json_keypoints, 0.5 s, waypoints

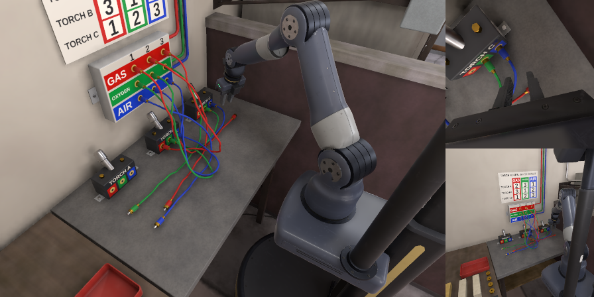R 569 -259 75, 24 -10 -97, -40 -92 0, 28. Base. Camera 88 620 748, 35 -63 -69, -86 -51 3
{"arm": {"points": [540.4, -246.3, 190.8, 578.2, -236.8, 74.8, 559.2, -280.7, 74.9]}, "base": [0.0, 0.0, 0.000]}

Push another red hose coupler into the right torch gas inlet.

{"arm": {"points": [516.1, -233.4, 195.9, 550.0, -240.9, 78.2, 508.0, -269.4, 78.9]}}
